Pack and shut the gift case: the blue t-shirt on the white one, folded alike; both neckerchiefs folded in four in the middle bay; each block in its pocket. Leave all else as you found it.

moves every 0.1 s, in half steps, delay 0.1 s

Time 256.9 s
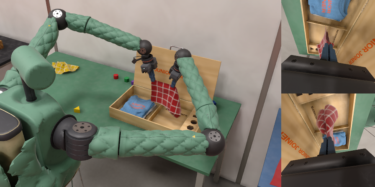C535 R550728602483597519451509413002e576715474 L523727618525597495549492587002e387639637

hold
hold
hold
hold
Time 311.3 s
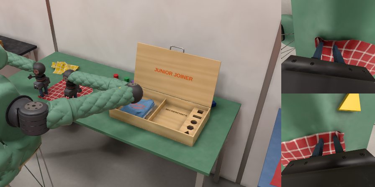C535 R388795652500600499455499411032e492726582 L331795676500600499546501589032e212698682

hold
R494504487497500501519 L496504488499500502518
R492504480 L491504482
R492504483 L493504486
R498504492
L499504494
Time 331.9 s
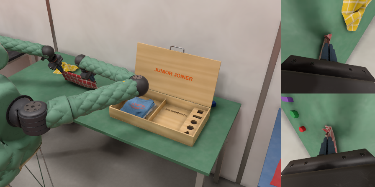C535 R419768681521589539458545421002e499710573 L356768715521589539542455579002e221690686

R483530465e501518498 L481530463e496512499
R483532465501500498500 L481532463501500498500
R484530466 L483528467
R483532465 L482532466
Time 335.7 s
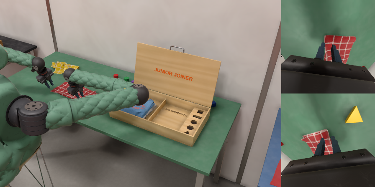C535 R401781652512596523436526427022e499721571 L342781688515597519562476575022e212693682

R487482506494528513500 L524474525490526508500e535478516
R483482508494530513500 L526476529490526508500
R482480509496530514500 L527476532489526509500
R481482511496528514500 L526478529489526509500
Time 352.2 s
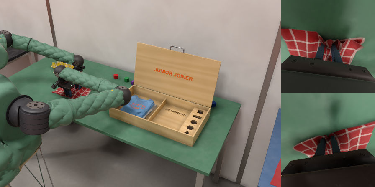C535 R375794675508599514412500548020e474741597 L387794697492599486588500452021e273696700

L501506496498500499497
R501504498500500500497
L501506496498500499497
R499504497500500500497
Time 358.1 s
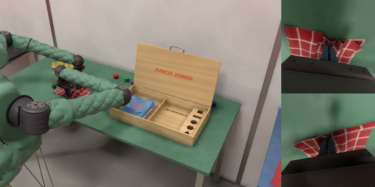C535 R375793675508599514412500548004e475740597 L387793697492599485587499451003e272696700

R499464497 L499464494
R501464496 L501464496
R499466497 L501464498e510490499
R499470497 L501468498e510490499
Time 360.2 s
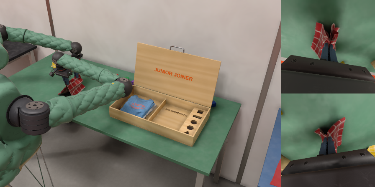C535 R376766675508599515410500544003e477724599 L387766697493599485590500455003e267681698

R508432496500486500500 L499432502500486500500e502482497
R511434495500484500500 L499434502499484502500e502482497
R519442493500482500500 L503442499499482502500e502484497
R525452490500480500500 L507450497500480500500e507486497
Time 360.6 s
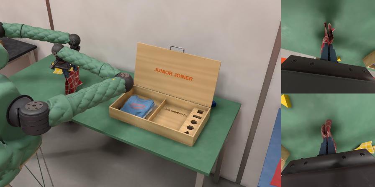C535 R378750674506599516405500533003e479717598 L386750698495599484595500467003e265676696

R531460489500478500500 L512460496500478500500e513490499
R531466489500478500500 L514466493500478500500
R535470490500478500500 L516470491500478500500
R534474489500478500500 L516474491502478501500
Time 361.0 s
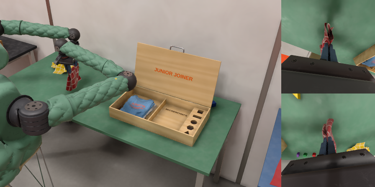C535 R384744673503599516402500519003e484713593 L389744697497599483598500481003e265672696

R537474488500478500500 L517476492500478500500
R537476488500478500500 L518476491500478500500
R537478488500478500500 L519476489500478500500e524490499
R538480489500478500500 L519476489500478500500e523488498
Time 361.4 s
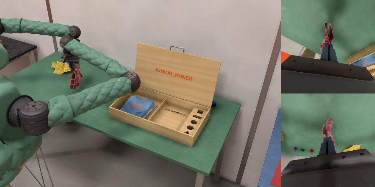C535 R393739671500599517400500500003e490712587 L393739696500599483600500500003e267669695

R538480489500478500500 L519480489500478500500e522492500
R538480489500478500500 L518482488500478500500
R537482491500478500500 L518482488500478500500
R540484490500478500500 L519484486500478500500
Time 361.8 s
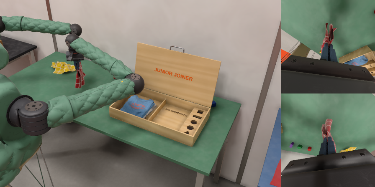C535 R400735670497599516401500486003e494711580 L396735694502599483599500514003e270666694

R538486489500478500500 L520486487500478500500
R540488490501478498500 L522486486502478501500
R539488492501478498500 L522488486502478501500e527492499
R539490492500478500500 L522490486501478498500e527494499
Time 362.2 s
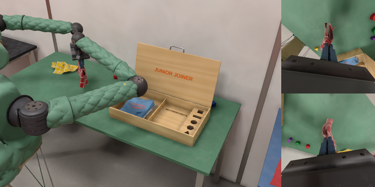C535 R410733668495599516406501467003e499711574 L401733692505599484595500532003e273663694

R539492492500478500500 L522492486501478498500e527496499
R540494493500478500500 L523492484500478500500e529498500
R540492493501480498500 L524492485500478500500e531500501
R540492493501478498500 L524492485501478498500e529498500
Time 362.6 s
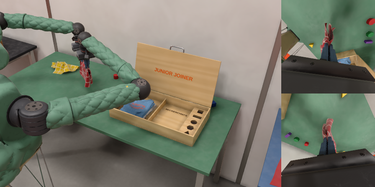C535 R417732667493599515411500454003e502711568 L406732689508599485589500546003e276661693

R542492492501478498500 L524492482501478498500e530496498
R540494493501478498500 L524492482502478497500e530496498
R542494494501478498500 L525494483502478497500e532496499
R542494494502478497500 L527494484502478497500e534496499
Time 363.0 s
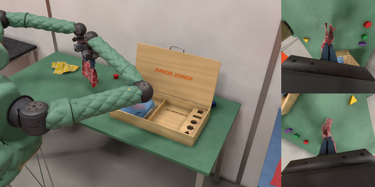C535 R428731666491599514421502438003e505712562 L412731686512599489579498562003e280657692

R542494494502480497500 L528494483501478498500e535496497
R542494494502480497500 L529494481502478497500e537494495
R541494496502478497500 L529494481502480497500
R541494496502478497500 L528496480502480497500
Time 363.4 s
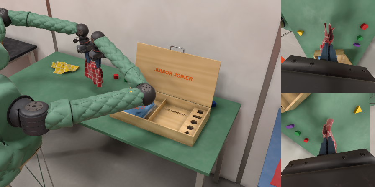C535 R436730665491599514431504428003e508712556 L418730683515599492569496572003e285654690

R544496495504478498500 L529496481504478498500
R542496494504478498500 L531496482504478498500
R537496495504482498500e507502483 L529496481504480498500e542490492
R533496498502484497500 L523496484502484497500e539492492
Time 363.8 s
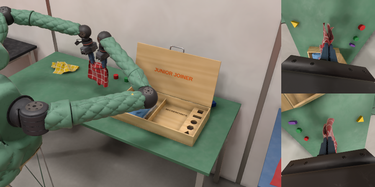C535 R447730665490598515445507417003e510712550 L426730678517598497555493583003e292650688

R523496498501488498500 L518494488501488498500
R514496497501492498500 L510496492501492498500
R506496499
R498496499501498498500 L498498499500498500500
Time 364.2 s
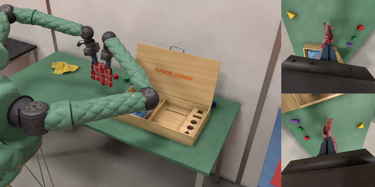C535 R451730664490598516451509414003e511712548 L429730677519598499550491586003e295648687

hold
R498496499500500500500
hold
hold
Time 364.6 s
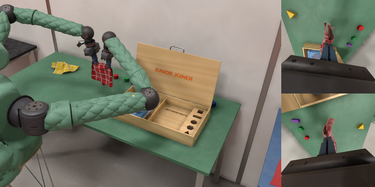C535 R451730664490598516451509413003e511712548 L429730677518598499549492587003e295648687

R496496499 L496498499
R494496501 L494498501
hold
L496496499
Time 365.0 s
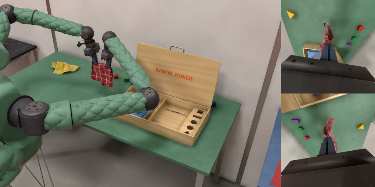C535 R451730665490598516451509413003e511712549 L429730677518598499549492587003e295648687

hold
hold
hold
R496498499
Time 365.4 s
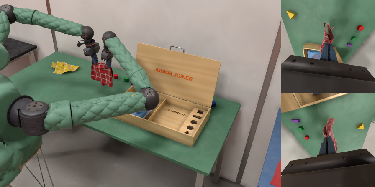C535 R451730665490598516451509413003e511712549 L429730677518598499549492587003e295648687

hold
B500496500
B500489500
B500479501
B500469501
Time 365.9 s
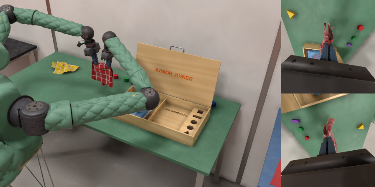C535 R454730663490598515451509413003e515712546 L432730675519598499549492587003e299648684

B500462500
B500455500
B500450500
B500445500
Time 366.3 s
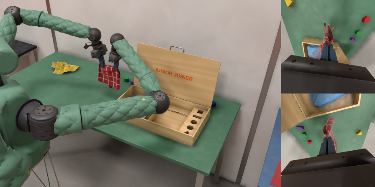C535 R470730653490598516451509413003e531712537 L448730665518598499549492587003e314648675

B500443500
B500444501
B500445500
B500448500
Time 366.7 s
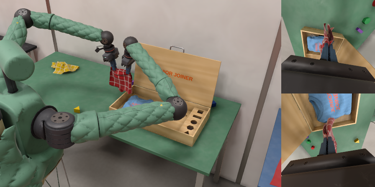C535 R491730640490598516451509413003e551712525 L469730652518598499549492587003e335648662

B500453500
B500459500
B500468500
B500476500
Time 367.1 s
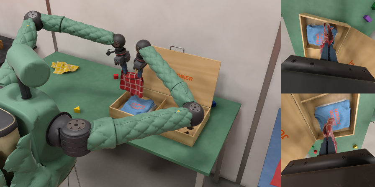C535 R506730631490598516451509413003e566712516 L484730643518598499549492587003e349648653

B500486500
hold
hold
hold
